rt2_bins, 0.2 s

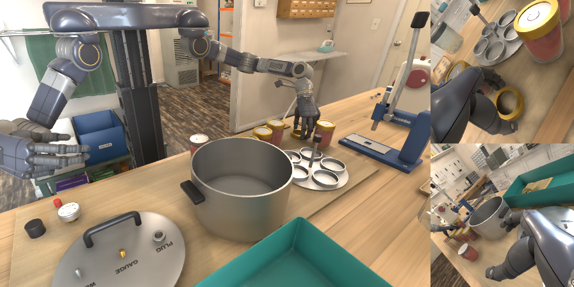R 455 -299 204, -25 91 -34, 96 27 0, 81, tips 15 -1 124, 24 95 125, 6 94 125, -10 40 66, -21 39 59. L 476 456 33, -1 0 -100, -87 49 1, 70, tips 15 -4 125, 24 -89 126, 6 -89 126, -10 -40 66, -21 -39 59. Base. Camera 966 -279 450, -72 48 -50, 55 83 0

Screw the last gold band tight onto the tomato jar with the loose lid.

0 128 128 128 128 128 128 41 128 128 128 128 128 128 128 128 128 128 128 128 128 128 128 128 128 125 128 128 128 137 128 124 128 128 133 128 128 131 128 128 128 128 128 128 128 128 128 128
